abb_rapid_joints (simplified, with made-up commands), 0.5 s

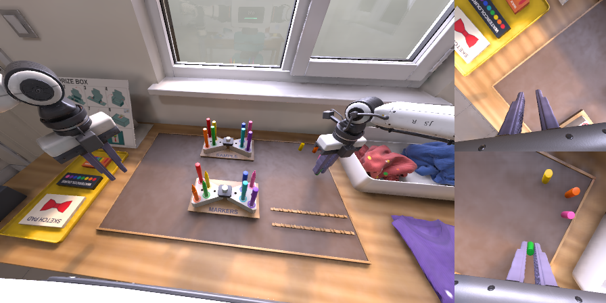R joints 99 45 -118 82 -80 70 19, 528 -313 54, 0 0 -100, 24 -97 0, 15. L joints 122 75 -120 117 98 -88 -80, 379 360 159, 0 0 -100, 87 -50 0, 25. Torso joints 320. Base. Camera 149 7 528, 68 6 -73, 9 -100 0
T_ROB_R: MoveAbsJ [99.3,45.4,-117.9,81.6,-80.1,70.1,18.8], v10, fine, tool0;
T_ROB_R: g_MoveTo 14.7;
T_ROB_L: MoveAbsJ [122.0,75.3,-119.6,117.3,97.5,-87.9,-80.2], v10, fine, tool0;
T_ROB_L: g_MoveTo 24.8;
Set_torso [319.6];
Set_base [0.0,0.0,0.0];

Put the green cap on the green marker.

T_ROB_R: MoveAbsJ [110.7,44.5,-114.7,88.0,-75.0,81.1,25.0], v300, fine, tool0;
T_ROB_R: g_MoveTo 6.6;
T_ROB_L: MoveAbsJ [122.2,75.3,-119.5,117.2,97.7,-88.1,-80.2], v10, fine, tool0;
Set_torso [318.1];
Set_base [-0.1,0.0,0.0];
